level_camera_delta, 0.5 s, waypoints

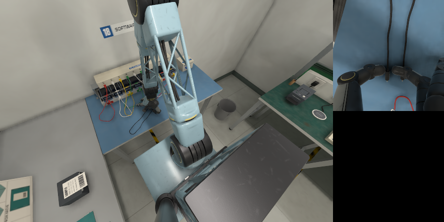R -119 826 525, -7 100 5, -85 -8 51, 15, tips 0 -20 157, 30 125 157, 0 18 160, -30 125 156. Base. Camera 1631, 0 85 53, 100 0 0

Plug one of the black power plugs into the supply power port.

R500501499500500500488t500506500i500499501m500492500 B500500500
